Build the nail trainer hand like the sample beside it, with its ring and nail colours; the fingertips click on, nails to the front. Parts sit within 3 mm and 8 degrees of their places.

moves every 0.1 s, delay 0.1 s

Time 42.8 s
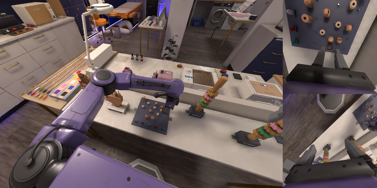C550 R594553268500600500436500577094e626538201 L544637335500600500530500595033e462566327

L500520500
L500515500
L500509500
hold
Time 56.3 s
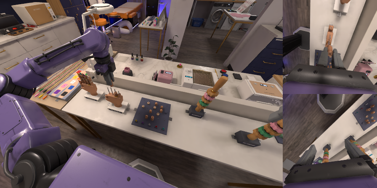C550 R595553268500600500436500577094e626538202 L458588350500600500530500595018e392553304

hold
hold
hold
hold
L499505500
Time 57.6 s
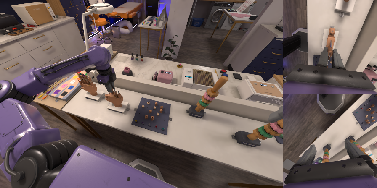C550 R594553268500600500436500577094e626538201 L456605350500600499530501595018e389559301

L500506500
hold
L500501500
hold
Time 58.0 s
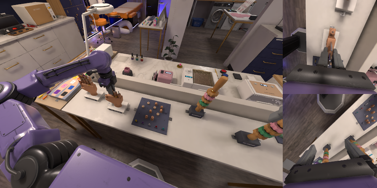C550 R594553268500600500436500577094e626538201 L456608350500600500530500595018e388560301

hold
L500501500500500499510
L500501500500500499509
hold
hold
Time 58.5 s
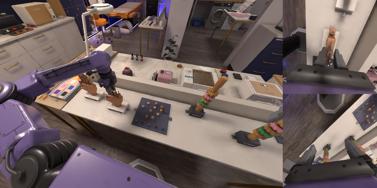C550 R594553268500600500436500577094e626538201 L456608350500600500530500595027e388560301

L500492500
L501480500
L508469497e505493505
L520466491
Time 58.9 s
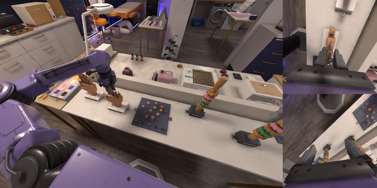C550 R594553268500600500436500577094e626538201 L456607350501600500530500595027e388560301

L535473484
L549487478
L558503474
L562515473e534488528
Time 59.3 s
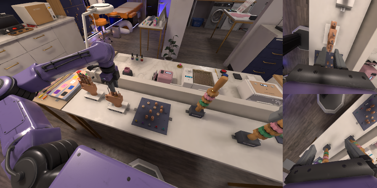C550 R594553268500600500436500577094e626538201 L465598346501600500530500595027e392555305

L562523473e537492529
L561529473e540496529
L560533474e543497528
L558536474e546501527
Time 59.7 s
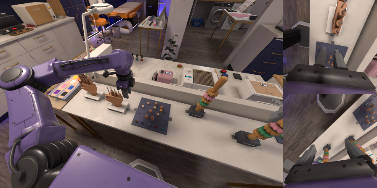C550 R594553268500600500436500577094e626538201 L484603338500600500530500595027e404552314

L557538475e549505526
L555541476e551509524
L553544477e552512521
L551547478e552516518
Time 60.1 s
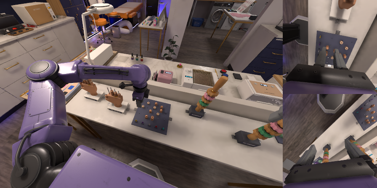C550 R594553268500600500436500577094e626538201 L502615330500600500530500595027e419552322

L544547480e546521515
L534545485
L522535490
L511523495
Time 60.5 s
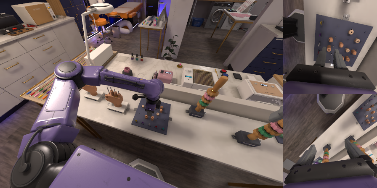C550 R594553268500600500436500577094e625538201 L516629323500600500530500595027e434557327

hold
hold
hold
L500500500
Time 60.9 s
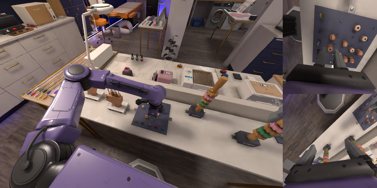C550 R594553268500600500436500577094e626538201 L519635322501600500530500595027e437561328

L500501500
L501507501
L501513501
L501518501
L500518500
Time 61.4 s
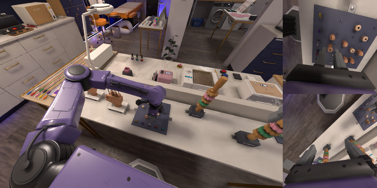C550 R594553268500600500436500577094e626538201 L519636322501600500530500595027e438561328

L500514500
L500509500
L500505500
Le501504500
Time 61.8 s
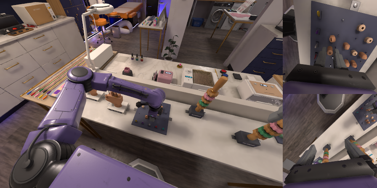C550 R594553268500600500436500577094e626538201 L519641322501600500530500595027e438564328

hold
L500500500500500500485
L500500500
hold
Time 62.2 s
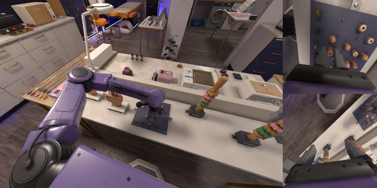C550 R594553268500600500436500577094e626538201 L519642322501600500530500595018e438564328

hold
L500500500500500500493
hold
L500500500500500500504
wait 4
L498487500
L495474502
L485459506e481479495
L474451511e469478492
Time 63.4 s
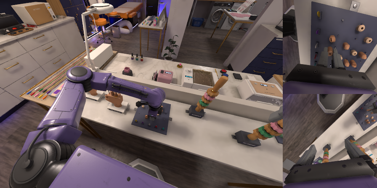C550 R594553268500600500436500577094e626538201 L519639322501600500530500595018e438562328

L464448515e460480489
L457448518
L453451520
L450453520
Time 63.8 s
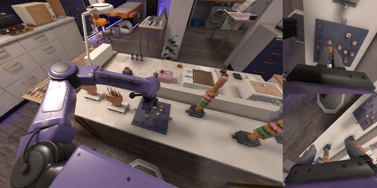C550 R594553268500600500436500577094e626538201 L510623327501600500530499595018e426556325

L449455521e455489477
L448457521e456492475
L446459522e460497475
L445460523e461499474
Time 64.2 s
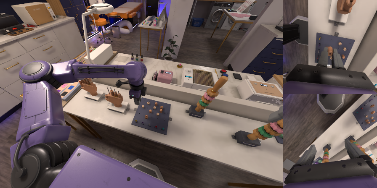C550 R594553268500600500436500577094e626538201 L494609333501600500530500595018e411551318

L444462523e463501473
L443464524e467503474
L442467524e471504475
L440471525e475506477
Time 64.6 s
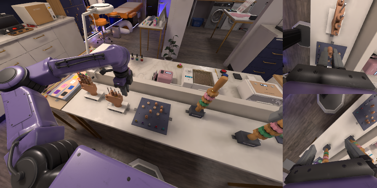C550 R594553268500600500436500577094e626538201 L477597340501600500530500595018e399551310

L439479526e476511478
L441489525
L453503520
L467515514
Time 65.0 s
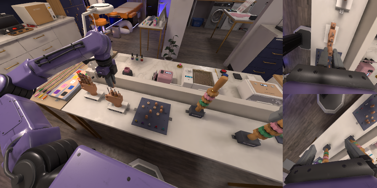C550 R594553268500600500436500577094e626538201 L459589348501600500530500595018e391554303

L482516507
L492511503
hold
hold
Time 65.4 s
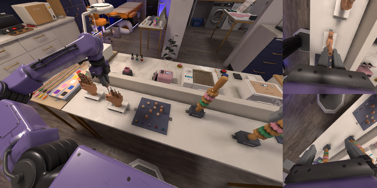C550 R594553268500600500436500577094e626538201 L451593352501600500530500595018e388558299

hold
L500505500
L500510501
L500521501
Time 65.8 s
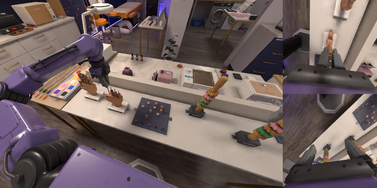C550 R594553268500600500436500577094e626538201 L450594352501600500530500595018e387558299

L500529500
L500536500
L500537500
L500531500
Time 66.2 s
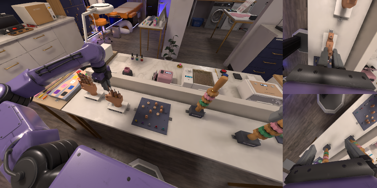C550 R594553268500600500436500577094e626538201 L451603352500600500530500595018e387560299

L500522500
L500513500
hold
hold
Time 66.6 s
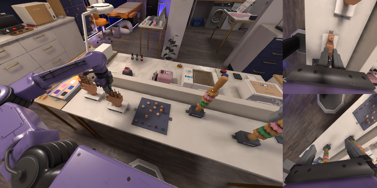C550 R594553268500600500436500577094e626538201 L451610352501600500530500595017e386562298

hold
hold
L500501500500500500510
hold
hold
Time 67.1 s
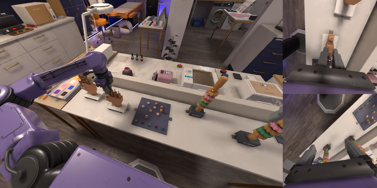C550 R594553268500600500436500577094e626538201 L450610352500600500530500595027e386562298

hold
L500493500
L501481500
L505466500
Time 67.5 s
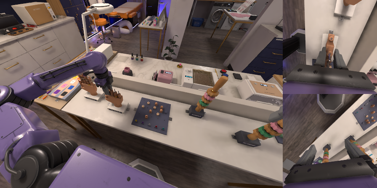C550 R594553268500600500436500577094e626538201 L450609352501600500530500595027e386562298

L512453499
L525454497
L542466496
L554486495e531481529
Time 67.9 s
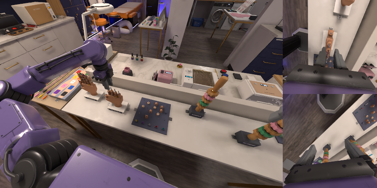C550 R594553268500600500436500577094e626538201 L455596351501600500530500595027e388558300

L561505494e535485531
L562521494e536493531
L560531495e538497530
L557539495e537502528
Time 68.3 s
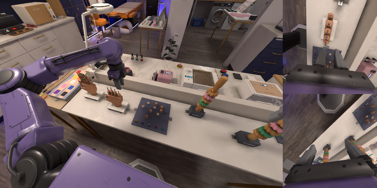C550 R594553268500600500436500577094e626538201 L473597350500600500530500596027e398552309

L555544495e538507527
L552548495e538511525
L548551495e538515523
L544555496e535519520
